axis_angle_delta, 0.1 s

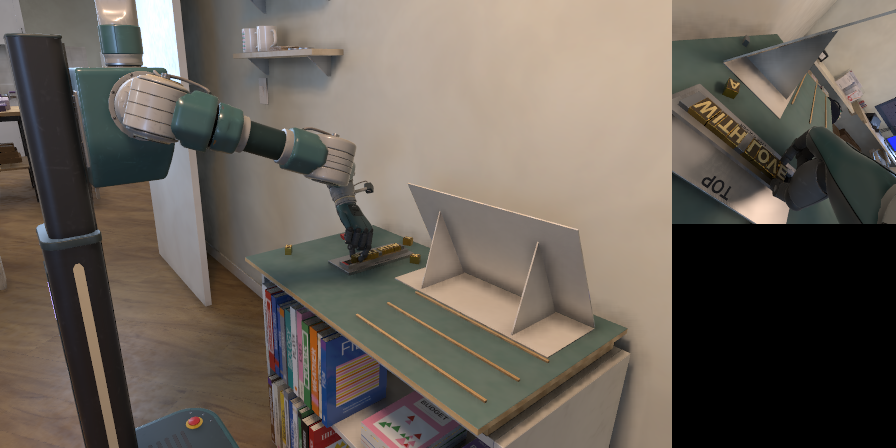R 550 -108 89, -16 -1 -99, 0 -100 1, 10, tips 16 30 124, 16 66 125, 6 45 63, -11 43 56, -22 41 51. Base. Camera -161 -1015 569, 55 77 -32, 81 -58 -1

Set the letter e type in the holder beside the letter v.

position: 0.0 0.0 0.0; thumb: 0.0 -0.1 0.0; index: 0.0 0.0 0.0; middle: 0.0 0.0 0.0; ring: 0.0 0.0 0.0; little: 0.0 0.0 0.0
base: 0.0 0.0 0.0
